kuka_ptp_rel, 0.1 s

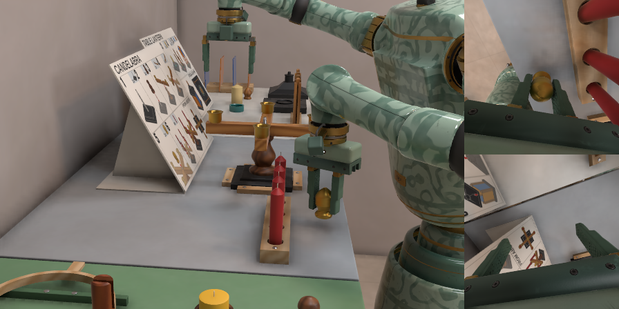R joints 129 62 -96 102 -121 125 -73, 517 -339 202, 0 0 -100, -94 34 0, 110. L joints 79 60 -67 132 -143 122 72, 421 246 41, 0 0 -100, 71 -70 -1, 32. Torso joints 171. Base. Camera 732 1191 432, -14 -95 -29, -99 14 1

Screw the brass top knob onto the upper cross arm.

L: PTP_REL {A1 3.46, A2 -1.19, A3 0.64, A4 -0.16, A5 1.43, A6 3.37, A7 -0.59}
L: GRIP(0.5)
